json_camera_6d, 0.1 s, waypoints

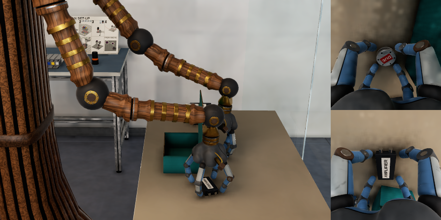R 155 273 1690, -3 89 45, -88 -23 42, 102, tips 0 -61 179, 61 0 179, 0 61 179, -61 0 179. L 220 170 1949, -13 92 37, -72 17 -68, 76, tips 0 48 179, 48 0 179, 0 -48 179, -47 0 179. Base. Camera 1702, 0 -93 -37
{"right": {"position": [0.155, 0.273, 1.690], "rotation": [-0.476, 0.381, -0.793, -0.879, -0.232, 0.416], "gripper": 0.102, "thumb": [0.000, -0.061, 0.179], "index": [0.061, 0.000, 0.179], "middle": [0.000, 0.061, 0.179], "ring": [-0.061, 0.000, 0.179]}, "left": {"position": [0.220, 0.170, 1.949], "rotation": [0.686, 0.350, -0.638, -0.717, 0.173, -0.675], "gripper": 0.076, "thumb": [0.000, 0.048, 0.179], "index": [0.048, 0.000, 0.179], "middle": [0.000, -0.048, 0.179], "ring": [-0.047, 0.000, 0.179]}, "base": [0.000, 0.000, 0.000]}

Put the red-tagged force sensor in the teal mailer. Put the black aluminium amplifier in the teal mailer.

{"right": {"position": [0.155, 0.274, 1.690], "rotation": [-0.476, 0.381, -0.793, -0.879, -0.231, 0.416], "gripper": 0.083, "thumb": [0.000, -0.049, 0.179], "index": [0.050, 0.000, 0.179], "middle": [0.000, 0.050, 0.179], "ring": [-0.050, 0.000, 0.179]}, "left": {"position": [0.220, 0.170, 1.949], "rotation": [0.686, 0.350, -0.638, -0.717, 0.173, -0.675], "gripper": 0.057, "thumb": [0.000, 0.037, 0.179], "index": [0.036, 0.000, 0.179], "middle": [0.000, -0.036, 0.179], "ring": [-0.035, 0.000, 0.179]}, "base": [0.000, 0.000, 0.000]}
